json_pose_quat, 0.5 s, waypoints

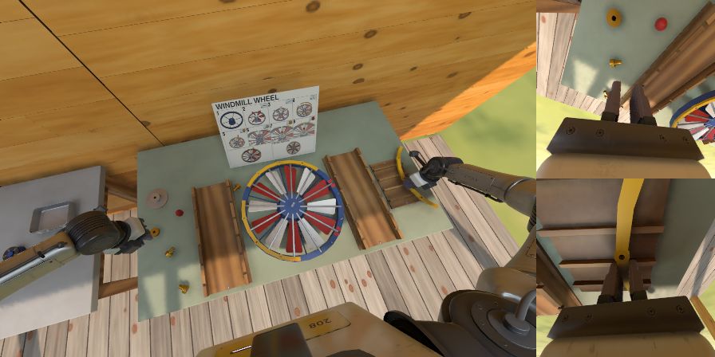R 320 -684 35, 0 0 -100, 15 -99 0, 13. L 352 353 195, 0 -1 -100, 39 -92 1, 18. Base. Head -15 69. Camera 214 -14 801, 35 -9 -93, -26 -97 0
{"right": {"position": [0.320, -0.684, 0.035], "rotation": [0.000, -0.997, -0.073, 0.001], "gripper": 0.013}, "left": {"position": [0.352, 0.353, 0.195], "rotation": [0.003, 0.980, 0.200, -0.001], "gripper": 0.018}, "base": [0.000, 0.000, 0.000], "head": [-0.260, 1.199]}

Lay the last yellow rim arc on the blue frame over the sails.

{"right": {"position": [0.314, -0.626, 0.078], "rotation": [0.001, -0.959, -0.284, 0.001], "gripper": 0.000}}
